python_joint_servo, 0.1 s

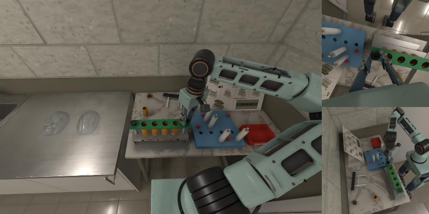R joints 73 67 116 131 -56 93 -144, 331 -3 195, 0 0 -100, -47 88 0, 29. Torso joints 411. Base. Camera -1 132 647, 68 -2 -74, -3 -100 0
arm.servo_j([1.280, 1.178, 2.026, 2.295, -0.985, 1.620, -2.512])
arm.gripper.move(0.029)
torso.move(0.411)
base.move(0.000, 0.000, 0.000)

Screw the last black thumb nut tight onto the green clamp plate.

arm.servo_j([1.292, 1.153, 2.016, 2.297, -0.976, 1.596, -2.426])
arm.gripper.move(0.019)
